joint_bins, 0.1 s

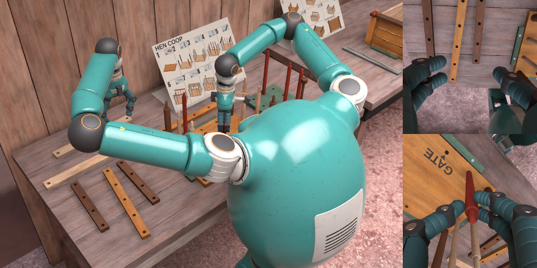R joints 111 36 -77 118 105 -82 -38, 291 23 224, -2 2 -100, -79 62 3, 9, tips 0 -14 145, 12 12 146, -12 12 146. L joints 107 89 -79 104 -69 98 -45, 415 343 323, 0 1 -100, 9 -100 -1, 56, tips 0 37 146, 12 -36 147, -12 -36 147. Torso joints 481. Base. Camera -633 702 1179, 64 -41 -65, -54 -84 -1

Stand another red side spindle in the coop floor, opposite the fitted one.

137 132 131 125 138 125 124 52 128 122 128 128 135 128 128 135 128 129 129 129 128 128 129 128 112 128 128 128 128 128 128 128 128 128 127 128 128 128
